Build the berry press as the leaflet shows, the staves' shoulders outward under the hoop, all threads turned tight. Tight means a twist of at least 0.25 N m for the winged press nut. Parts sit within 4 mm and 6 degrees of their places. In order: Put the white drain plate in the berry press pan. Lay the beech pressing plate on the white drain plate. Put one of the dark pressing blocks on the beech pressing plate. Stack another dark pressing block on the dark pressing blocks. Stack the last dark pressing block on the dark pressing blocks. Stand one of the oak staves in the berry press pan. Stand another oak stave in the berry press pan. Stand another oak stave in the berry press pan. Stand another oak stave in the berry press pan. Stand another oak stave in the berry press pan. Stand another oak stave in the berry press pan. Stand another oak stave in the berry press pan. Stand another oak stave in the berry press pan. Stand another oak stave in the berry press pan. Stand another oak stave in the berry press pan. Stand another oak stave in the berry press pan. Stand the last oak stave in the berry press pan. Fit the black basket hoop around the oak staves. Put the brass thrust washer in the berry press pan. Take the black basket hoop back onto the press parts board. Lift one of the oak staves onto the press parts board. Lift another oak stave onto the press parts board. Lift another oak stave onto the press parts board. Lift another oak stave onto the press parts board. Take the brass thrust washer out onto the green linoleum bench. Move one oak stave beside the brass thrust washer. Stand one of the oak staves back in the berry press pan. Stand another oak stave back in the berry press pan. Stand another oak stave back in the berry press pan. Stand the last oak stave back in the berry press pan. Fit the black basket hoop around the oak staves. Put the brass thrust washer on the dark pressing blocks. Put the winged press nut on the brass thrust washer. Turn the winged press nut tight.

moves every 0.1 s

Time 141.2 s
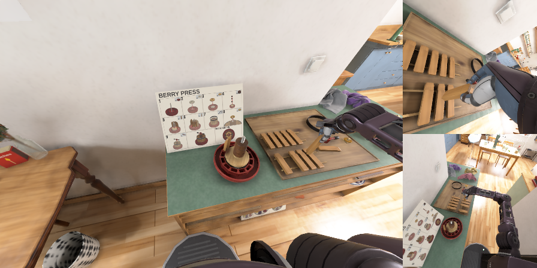C548 R624602342515599494539499592012t512521604i513555605m506537555r492534549l482535544e616554256

R442497505500456500500e500503494
R442497505500457500500e500503499
R443497505501457500500
R442497505501457500500
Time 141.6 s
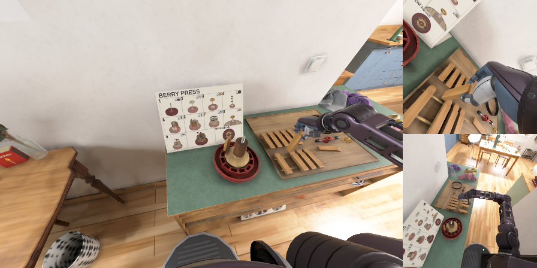C548 R602600344516599504483499598012t512521604i513555605m506538553r492535547l482535543e616555255

R443497505501457500500
R443497505500457500500
R444497506500457500500
R443497506500456501500
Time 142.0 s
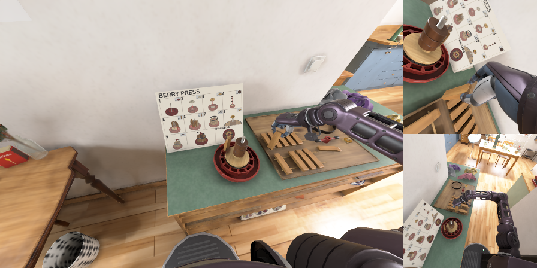C548 R578599347512598513427499569012t512521604i513555605m506538553r492535547l482535543e615552263

R444497506501457501500
R443497506501457501500e483488541
R444497506501457501500e479487546
R445497506500458501500e475489547
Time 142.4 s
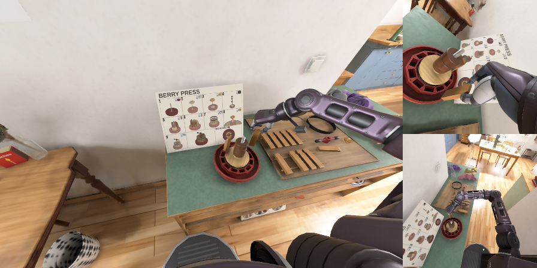C548 R556599349502598518402498518012t512521604i513555605m506538553r492535547l482535543e609548278

R450500505500462501500e474493542
R457504503501468501500
R468507502501477500500
R479509501501486500500
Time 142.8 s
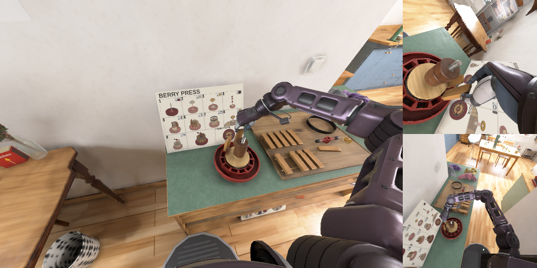C548 R541601350494598518402498479012t512521604i513555605m506538553r492535547l482535543e599546293

R488508500500493500500
R494506499
R498504498
hold
